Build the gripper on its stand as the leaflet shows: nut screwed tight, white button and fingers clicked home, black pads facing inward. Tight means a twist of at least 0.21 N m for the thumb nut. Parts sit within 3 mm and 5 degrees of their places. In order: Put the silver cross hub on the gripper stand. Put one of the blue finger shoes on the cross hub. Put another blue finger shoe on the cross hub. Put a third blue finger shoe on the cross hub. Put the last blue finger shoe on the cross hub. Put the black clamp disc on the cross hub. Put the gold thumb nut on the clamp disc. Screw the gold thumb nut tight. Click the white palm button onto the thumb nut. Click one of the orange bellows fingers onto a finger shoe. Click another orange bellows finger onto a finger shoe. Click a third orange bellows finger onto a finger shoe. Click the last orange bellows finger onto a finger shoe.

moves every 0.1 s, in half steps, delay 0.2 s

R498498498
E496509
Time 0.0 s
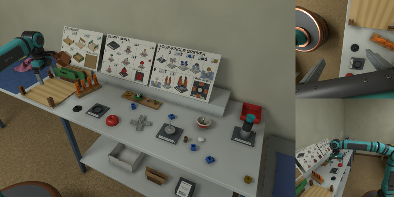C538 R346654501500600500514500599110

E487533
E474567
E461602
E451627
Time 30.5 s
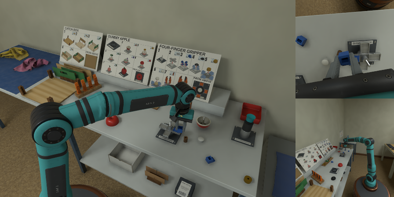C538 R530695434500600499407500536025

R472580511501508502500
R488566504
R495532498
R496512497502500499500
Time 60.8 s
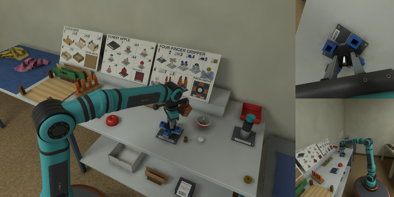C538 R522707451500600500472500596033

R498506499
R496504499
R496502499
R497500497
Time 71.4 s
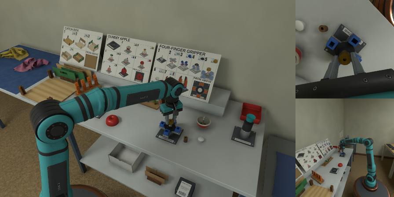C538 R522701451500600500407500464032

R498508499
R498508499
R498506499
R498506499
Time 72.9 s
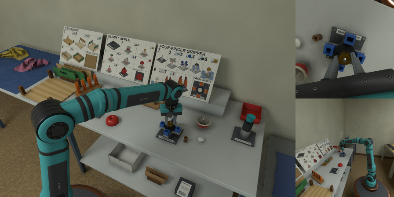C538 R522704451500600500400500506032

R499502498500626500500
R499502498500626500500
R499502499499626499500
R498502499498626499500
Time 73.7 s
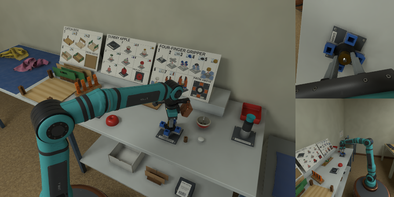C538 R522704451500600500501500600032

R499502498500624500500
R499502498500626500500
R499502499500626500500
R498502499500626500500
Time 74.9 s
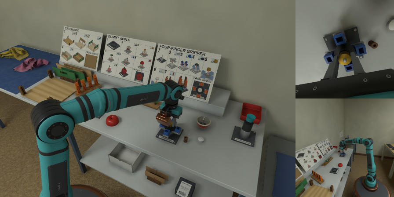C538 R522704451500600500581500442032

hold
R499496499
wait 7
R499496499500500500510
hold
hold
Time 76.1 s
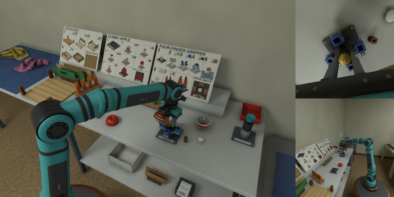C538 R522704451500600500574500433032

hold
hold
R496500498500482500500
R497502500500456500500
R499502498500420500500
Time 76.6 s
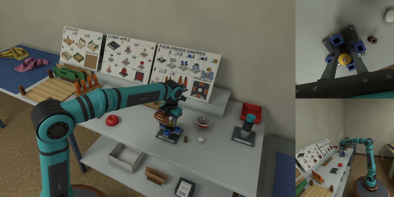C538 R522704451500600500574500433042

R499500498500392500500
R499498498500374500500
R497496499500366500500
R498496500500364500500
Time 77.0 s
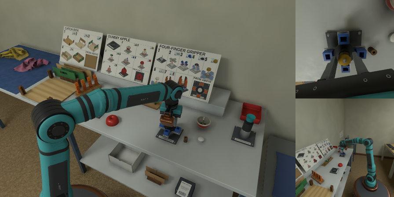C538 R522705451500600500597500477042

R498496500500364500500
R498498499500364500500
R496498498502364501500
R497498497502364501500
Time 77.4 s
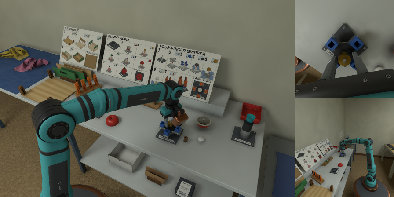C538 R522704451500600499583500556042

R498496497502364499500
R499496498502364499500
R498496499502364500500
R498496498500364500500
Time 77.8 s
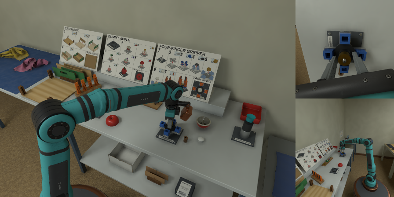C538 R522705451500600500514500599042

R498498498500364500500
R498496499500364500500
R498498499502364501500
R499496499501364501500
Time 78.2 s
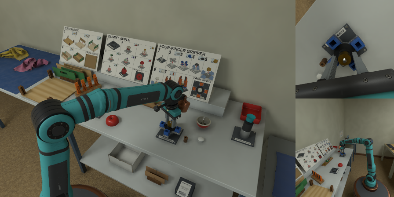C538 R522704451500600500436500577042

R498498497501364502500
R497496499500364500500
R498498498500364500500
R498496500500362500500
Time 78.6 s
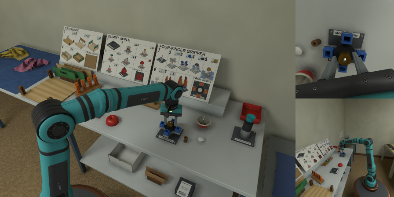C538 R522704451500600500400500504042

R499498498500362500500
R498498499502364501500
R498498499502364501500
R499496498500364500500
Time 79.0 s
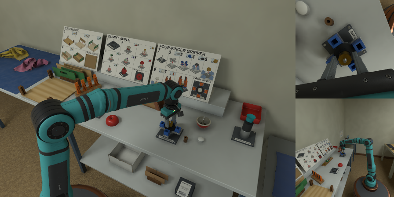C538 R522705451500600500431500428042

R499496498500372500500
R498496499500390500500
R498498498500420500500
R498498500500456500500
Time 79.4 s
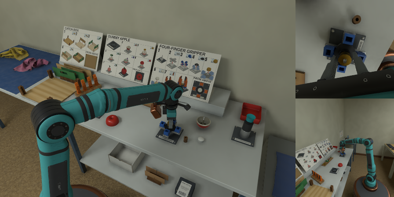C538 R522704451500600500504500400042

R498498500500482500460
R498496499500496500460
R497496497498500499461
hold
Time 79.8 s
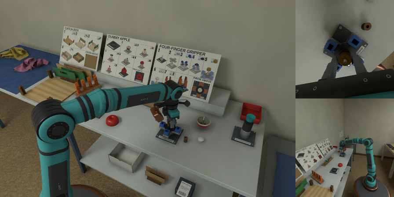C538 R522705451500600500532500405032

hold
hold
R496496499500526500500
R496496499500554500500
R496496499500590500500
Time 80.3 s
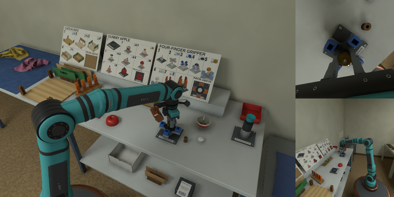C538 R522705451500600500531500405032

R496496499500612500500
R496496500500628500500
R498496498500634500500
R497496499500636500500
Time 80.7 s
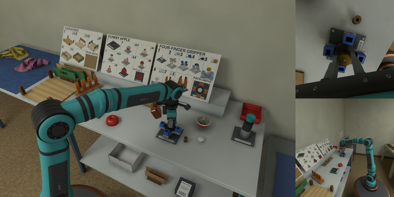C538 R522705451500600500487500401032

R497496499500636500500
R497496500500634500500
R497496500500634500500
R497496501500634500500
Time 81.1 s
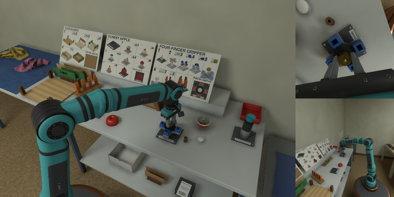C538 R522705451500600500419500441032

R498496502500634500500
R498496500500634500500
R498496500500636500500
R500496500500636500500
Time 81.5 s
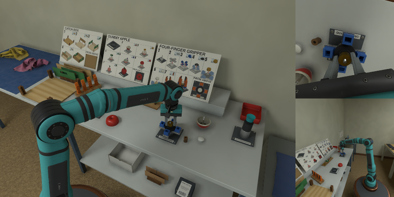C538 R522705451500600500402500518032

R500496500500636500500
R500496500499634499500
R500496500498634499500
R500496500498634499500
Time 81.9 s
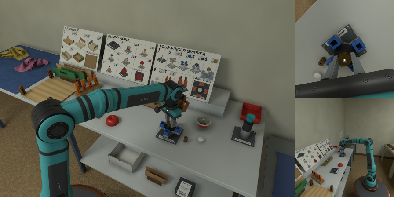C538 R522705451499600500447500585032

R500496500498634498500
R500496500498634498500
R500496500498636499500
R499496498499636498500
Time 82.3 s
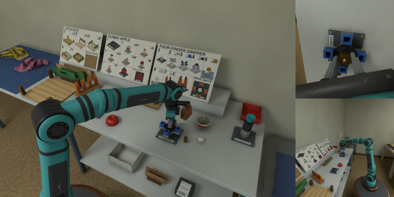C538 R522705451499600500525500597032

R499496498500636500500
R500496497500634500500
R499496497500634500500
R499496498498632499500
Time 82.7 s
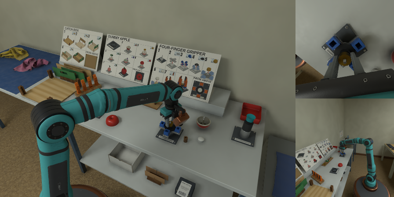C538 R522705451500600500588500547032

R498496498498630500500
R498496498500612500500
R497496499500590500500
R499496498500554500500
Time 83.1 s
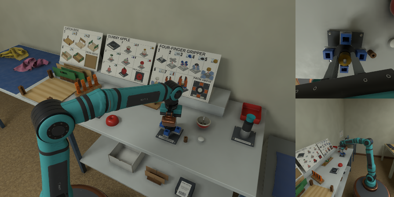C538 R522705451500600500595500469032

hold
hold
hold
R497496497500500500510
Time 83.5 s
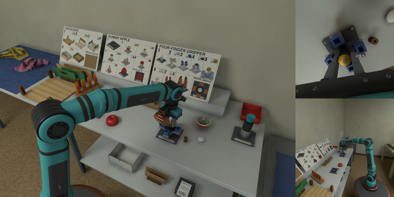C538 R522705451500600500574500433032

hold
hold
hold
R497498500500496500500
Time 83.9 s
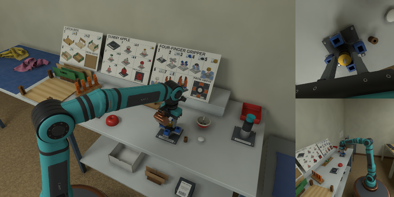C538 R522705451500600500574500433042

R497498500500472500500
R499498499500442500500
R499496498500406500500
R499496498500384500500
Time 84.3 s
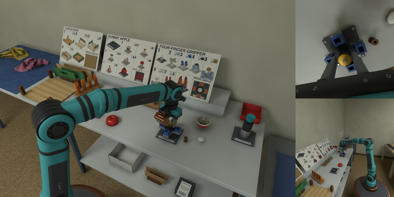C538 R522705451500600500580500440042

R497496499500370500500
R498496499500364500500
R498496498500362500500
R498496498502364500500
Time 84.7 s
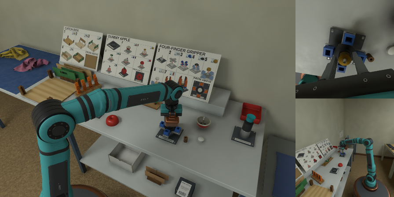C538 R522705451500600500600500505042

R498498499502364501500
R498498499501364498500
R499496499501364499500
R496496498502364499500
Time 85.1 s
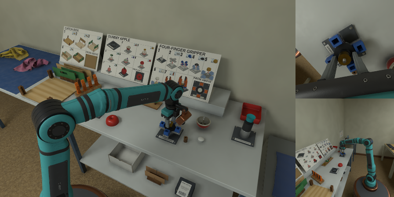C538 R522705451499600500563501578042

R497496499500364500500
R498498498500364500500
R498496498500364500500
R499496498502364501500
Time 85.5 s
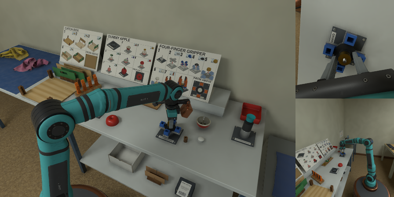C538 R522705451500600500484500599042

R498496499502364501500
R498498499502364501500
R499498498500364500500
R499496498500364500500
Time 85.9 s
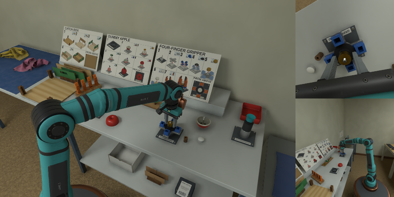C538 R522704451500600500416500555042

R498496499500364500500
R498496498500364500500
R498498498500364500500
R498498499500364500500
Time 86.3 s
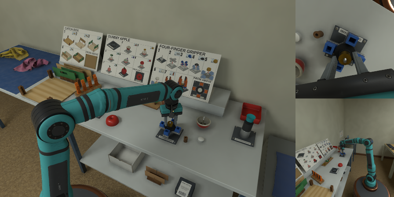C538 R522704451500600500403500475042

R498498499501364503500
R497496500500364503500
R499496498500364500500
R497496499500378500500
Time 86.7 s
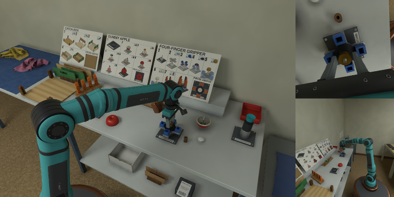C538 R522705451500600500454500411042

R498498498500398500500
R498498498500434500500
R498498498500468500460
R497496497500490500460
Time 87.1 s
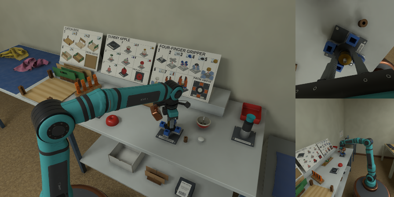C538 R522704451500600500523500403042

R498496499500500500468
hold
hold
hold
R498496499500524500500
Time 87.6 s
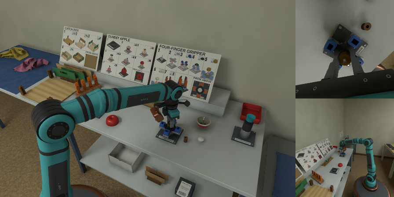C538 R522705451500600500531500405030

R498496499500552500500
R498496499500588500500
R498496500500614500500
R498496500500628500500
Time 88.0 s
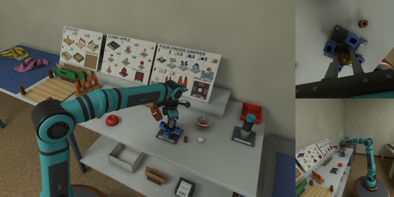C538 R522705451500600500513500401030

R498496498500634500500
R497496499500634500500
R497496499500636500500
R497496500500634500500
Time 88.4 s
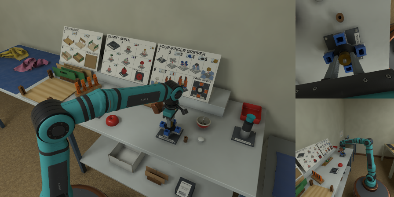C538 R522705451500600500441500419030

R497496500500634500500
R498496499498634499500
R498496500498634500500
R498496500500634500500
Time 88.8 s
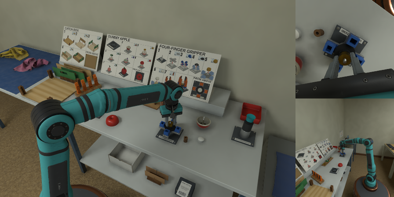C538 R522705451500600500401500488030

R498496500500634500500
R500496500500634500500
R500496500499634498500
R500496500499634499500
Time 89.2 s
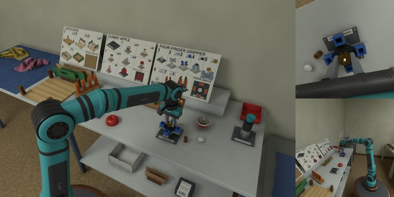C538 R522705451500600500424500565030

R500496500498634499500
R500496500498634499500
R500496500498634500500
R500496500498634500500
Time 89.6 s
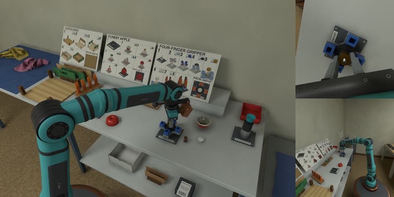C538 R522705451500600500495500600030

R499496498498634501500
R499496498497634499500
R499496498497634500500
R498496499497634500500
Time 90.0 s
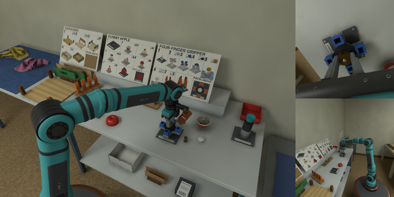C538 R522705451500600501569500572030

R499496497500634500500
R499496498500634500500
R498496498500630500500
R498496498500612500500
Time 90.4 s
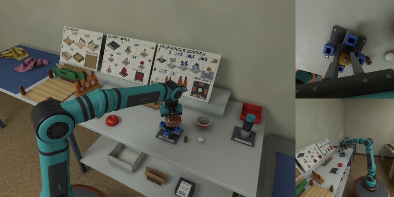C538 R522705451500600500600500498030

R497496499500588500500
R499496498500554500500
hold
hold
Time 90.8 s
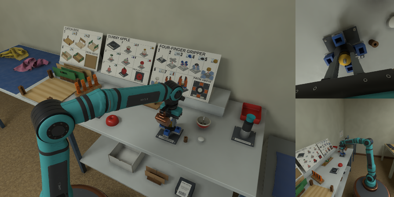C538 R522705451500600500578500438030

hold
R499496499500500500511
hold
hold
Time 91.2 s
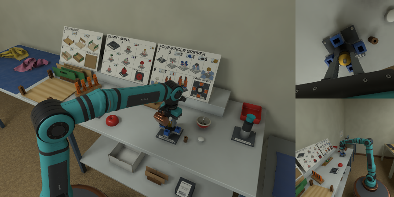C538 R522705451500600500574500433033

hold
R496498498500494500500
R496498498500472500500
R497498497500442500500
R499496498500408500500
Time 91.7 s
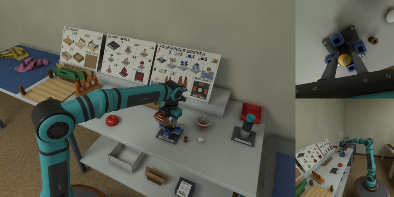C538 R522705451500600500576500434041

R499496498500384500500
R497496499500370500500
R498496499500364500500
R498496498500362500500
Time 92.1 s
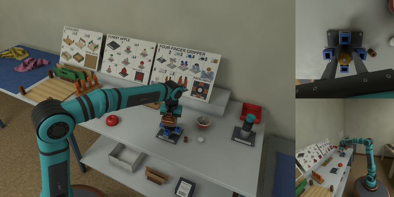C538 R522705451500600500599500485041

R498496500500362500500
R498498499500364500500
R498498499500364500500
R499496499501364499500
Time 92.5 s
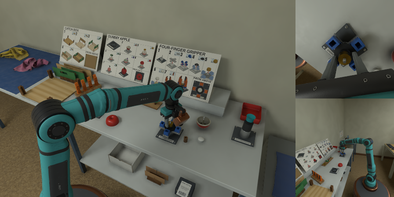C538 R522705451500600500577501564041

R499496498502364499500
R497496499502364499500
R498496498500364500500
R498496498500364502500
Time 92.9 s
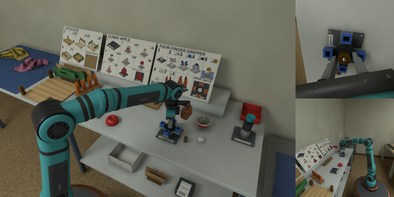C538 R522704451500600500505500600041

R499496498500364500500
R498498499502364501500
R497498497502364501500
R497498497501364502500
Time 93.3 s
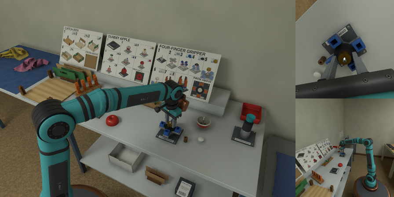C538 R522704451500600499429500571041

R499498498500364500500
R498496499500364500500
R498496500500364500500
R498496498500364500500
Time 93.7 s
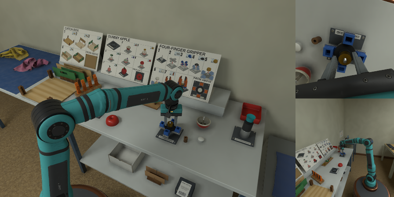C538 R522705451500600500400500495041

R498498499502364501500
R498498499500364500500
R499496499499364501500
R499496498498364501500
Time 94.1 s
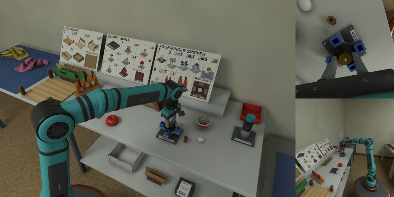C538 R522705451500600500437500423041

R497496499501378502500
R498498498500398500500
R498498498500434500500
R498498498500468500460
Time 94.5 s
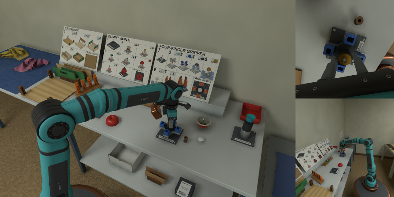C538 R522704451500600500511500401041

hold
hold
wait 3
R498496499500524500500
R498496499500552500500
